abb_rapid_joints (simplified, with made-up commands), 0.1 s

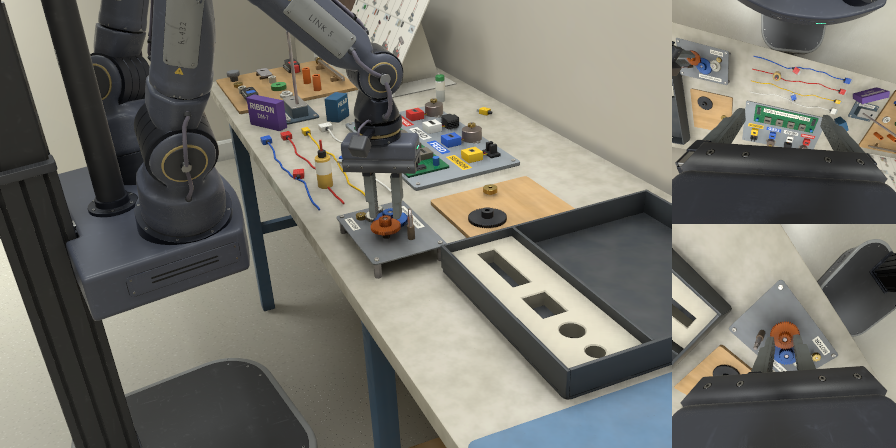R joints 7 9 -20 121 -22 43 -58, 323 -366 79, 1 0 -100, -73 69 0, 26. L joints -47 29 2 70 -14 96 50, 375 -48 347, 0 0 -100, 0 100 0, 110. Torso joints 448. Camera -180 -1271 616, 37 80 -47, 88 -46 -10
T_ROB_R: MoveAbsJ [7.1,8.8,-20.2,121.4,-21.7,42.9,-58.5], v10, fine, tool0;
T_ROB_R: g_MoveTo 26.3;
T_ROB_L: MoveAbsJ [-46.9,29.2,2.5,70.0,-14.3,96.2,49.7], v10, fine, tool0;
T_ROB_L: g_MoveTo 110.0;
Set_torso [448.3];

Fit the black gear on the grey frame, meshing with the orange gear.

T_ROB_R: MoveAbsJ [5.5,8.7,-18.8,115.7,-20.4,49.3,-58.1], v300, fine, tool0;
T_ROB_R: g_MoveTo 34.3;
T_ROB_L: MoveAbsJ [-46.9,29.3,2.5,69.9,-14.3,96.2,49.6], v10, fine, tool0;
